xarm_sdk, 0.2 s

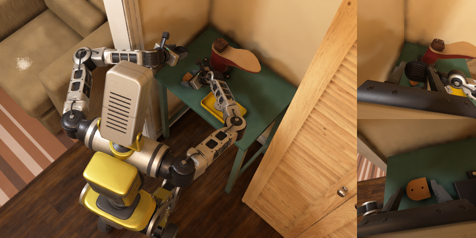R 585 -12 769, 20 67 -71, 96 -28 0, 73. L 560 26 998, 78 -23 -59, -28 -96 0, 56. Base. Camera -377 -416 2399, 41 19 -89, 42 -91 -1
right.set_servo_cartesian([585.1, -12.4, 768.9, -180.0, -44.5, 73.4])
right.set_gripper_position(561)
left.set_servo_cartesian([559.7, 26.2, 998.3, 179.7, -53.9, -15.8])
left.set_gripper_position(434)
base.move(0.0, 0.0, 0.0)

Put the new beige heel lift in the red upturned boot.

right.set_servo_cartesian([585.7, -10.5, 766.0, -180.0, -44.3, 73.8])
left.set_servo_cartesian([559.7, 26.3, 998.3, 179.7, -53.9, -15.8])
left.set_gripper_position(356)
